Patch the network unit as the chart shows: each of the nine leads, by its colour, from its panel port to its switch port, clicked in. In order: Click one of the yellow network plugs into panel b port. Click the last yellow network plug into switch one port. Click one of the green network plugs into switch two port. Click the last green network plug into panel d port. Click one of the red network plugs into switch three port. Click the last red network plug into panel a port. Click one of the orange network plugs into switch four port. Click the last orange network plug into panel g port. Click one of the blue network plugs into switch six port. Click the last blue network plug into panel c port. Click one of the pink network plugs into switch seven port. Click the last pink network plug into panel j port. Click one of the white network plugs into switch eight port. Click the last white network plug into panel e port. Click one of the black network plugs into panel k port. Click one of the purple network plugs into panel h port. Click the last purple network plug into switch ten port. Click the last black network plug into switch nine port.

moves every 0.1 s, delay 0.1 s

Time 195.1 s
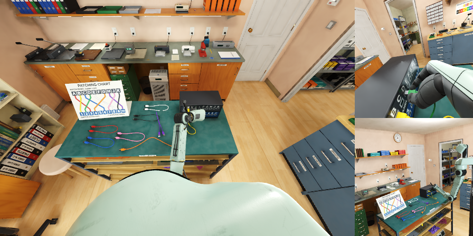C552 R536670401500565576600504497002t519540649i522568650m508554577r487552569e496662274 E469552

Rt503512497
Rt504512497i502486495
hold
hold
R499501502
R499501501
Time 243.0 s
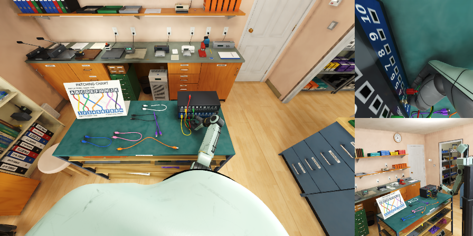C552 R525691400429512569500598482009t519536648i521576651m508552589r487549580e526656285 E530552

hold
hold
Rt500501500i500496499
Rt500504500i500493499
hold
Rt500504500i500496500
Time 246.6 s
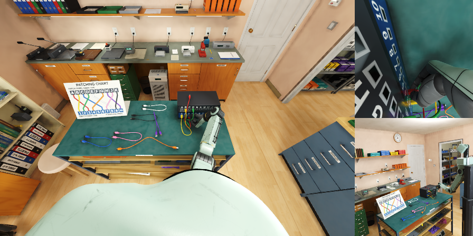C552 R525691403426524563501594466000t514548646i521571650m508554576r487551568e529649297 E530552

R493499503503508499500
R494500504502507499500
R497500505501500500500
R499499506500495501500
R499499507
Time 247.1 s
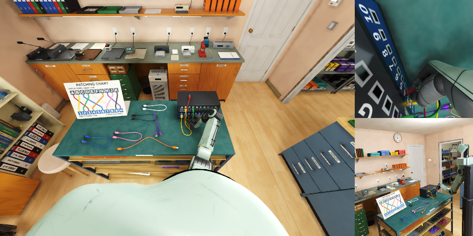C552 R525691404432523569500595468000t515548646i521571650m508554576r487551568e527652293 E530552

R498499508
hold
R498499508
hold
hold
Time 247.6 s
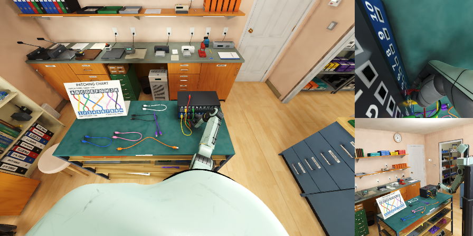C552 R525691404429523567500594467000t514548646i521571650m508554576r487551568e528651295 E530552

R498499504503500499500
R498500501506500499500
R499501498507500500500
R500501496507500500500
hold
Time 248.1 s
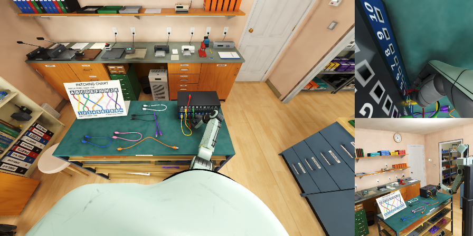C552 R525691403429519568500596473000t516548647i522571650m508554576r487551568e527653291 E530552

R500499498
hold
hold
R500500498
hold
hold
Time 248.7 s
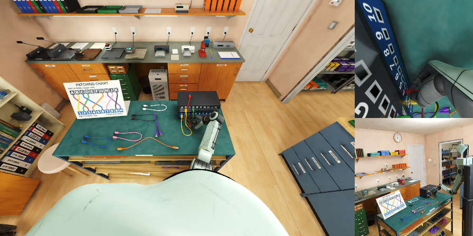C552 R525691402430517569500597476000t516547647i522570650m508554576r487551568e527654289 E530552

Rt506527489i505469486m500500501
Rt505513495i503483493m500501504r500499505
Rt503496500i499499498m500497508r500497508
Rt502490501i498506500m500497511r500497509
Rt503490501i498506500m500499509r500499507
Ri499506500m500502504
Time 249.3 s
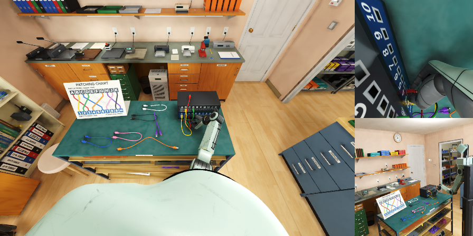C552 R525691402429517569500597476003t519540648i521574650m508551586r487548577e527654289 E530552

Rt500498501i499501500m500501502
hold
Ri500499500
hold
R502499498
R506498494
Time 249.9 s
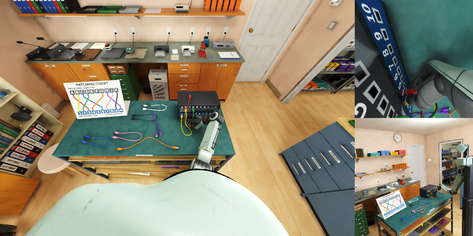C552 R525691402429517569500597476009t520536649i521576650m508552590r487548580e527654289 E530552

R511497489
R515496486
R517496484
R516496484
R514497487
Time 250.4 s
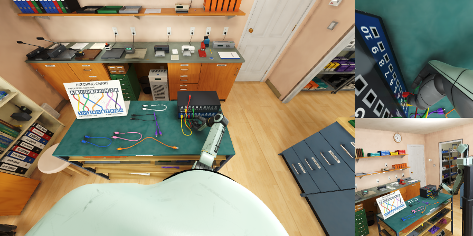C552 R532689396430517569501597476009t519536649i521576650m508552590r487548580e528655285 E530552

R511498490
R507499493
hold
hold
hold
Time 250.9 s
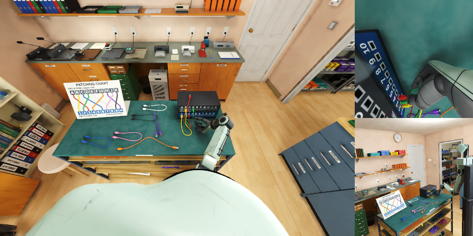C552 R537688391429517569500597476009t519536649i521576650m508552590r487548580e529656283 E530552

R503498493
R506496484
R509494475
R511493471
R511491475500499495500
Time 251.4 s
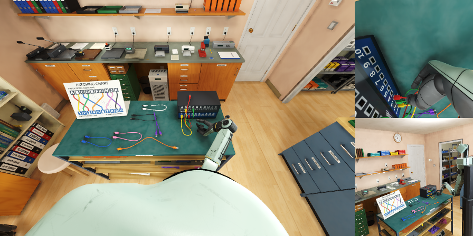C552 R540686383430517569501597476009t519536649i521576650m508552590r487548580e529658278 E530552

R508489483499498489500
R502490498499498485500
R498492510498498484500
R496492515498497483500
R496491516498497483500
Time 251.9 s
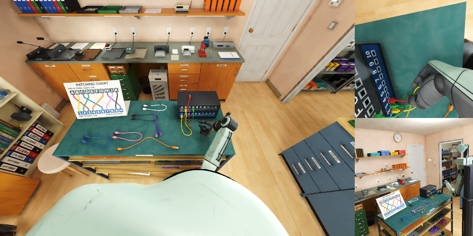C552 R543682379434535566524594474009t519536649i521576650m508552590r487548580e527660276 E530552

R496491517499497483500
R496491518499497483500
R496489519499496482500
R496489519500495483500
R496489517500495484500
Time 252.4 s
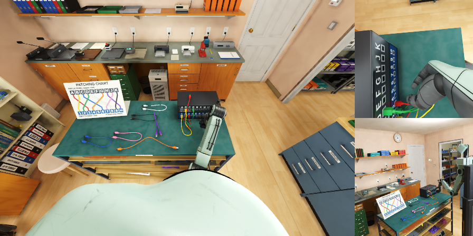C552 R541678389445557561556579476009t519536649i521576650m508552590r487548580e523657285 E530552

R495489515499495483500
R494488511498495483500
R493488508498495483500
R492485504498496483500
R491480502499497483500
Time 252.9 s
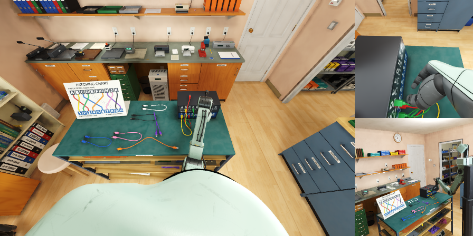C552 R539672395460574554580557481009t519536649i521576650m508552590r487548580e518654292 E530552

R488475502500497483500
R485471502501496483500
R483468506502496483500
R482468512504496483500
R481471520505497484500
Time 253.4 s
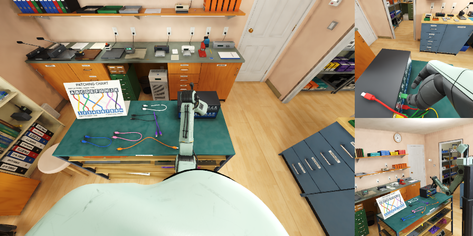C552 R532656397483583553595528488009t519536649i521576650m508552590r487548580e509652296 E530552

R482476526505498485500
R484483528505498487500
R487489527505499489500
R490493521504499492500
R493496515503499495500
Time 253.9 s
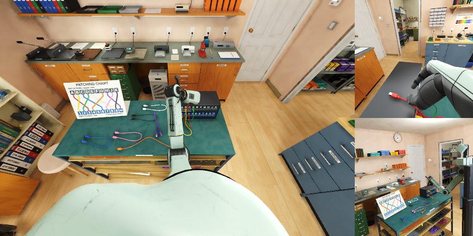C552 R524646411502580560600503493009t519536649i521576650m508552590r487548580e500648303 E530552

R496499508
R499499503501500499500
hold
hold
R501505504502501500500t500499499i500502500
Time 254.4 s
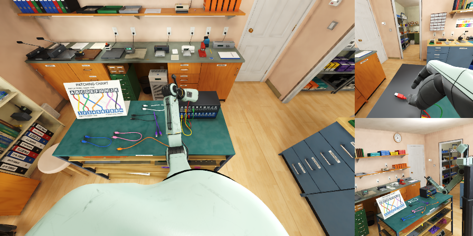C552 R523645414504579561600500493009t519536649i521576650m508552590r487548580e498646304 E530552

R502510510504501500500t500497499i500504500
R502515515506501500500
R502517518507502500500i499502500
R502519517506502499500
R502519515505501499500
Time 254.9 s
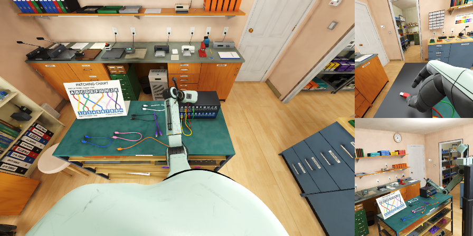C552 R524652422506573568600500491014t519533648i520579650m508552590r487548580e498647304 E530552

R501517510
R501512506
R501506503
hold
Rt499499501
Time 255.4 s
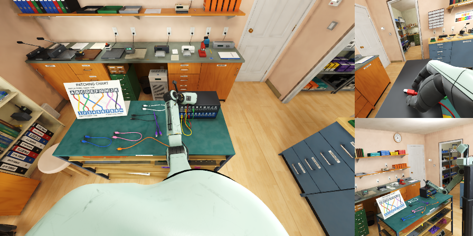C552 R524658426507570571600500490013t520533648i520579650m508552590r487548580e499647305 E530552

hold
Rt499500500i500499500
Rt500503500i501496500
Rt499505500
Rt499504500i500496500
Rt499505500i500496500
Rt499506500
